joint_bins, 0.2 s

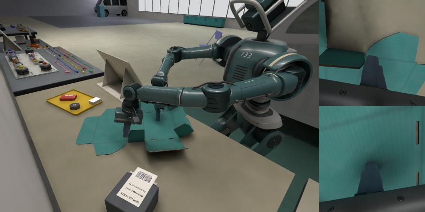R joints 83 18 -100 83 -94 72 -114, 485 -25 15, 1 10 -99, 0 -99 -10, 0. L joints 85 15 -94 48 -98 73 -55, 654 145 59, 20 1 -98, 98 1 20, 0. Torso joints 355. Base. Camera 610 747 554, -14 -85 -51, -99 15 3

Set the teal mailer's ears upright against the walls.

128 128 128 128 128 128 128 1 128 130 128 134 127 128 131 0 128 128 128 128
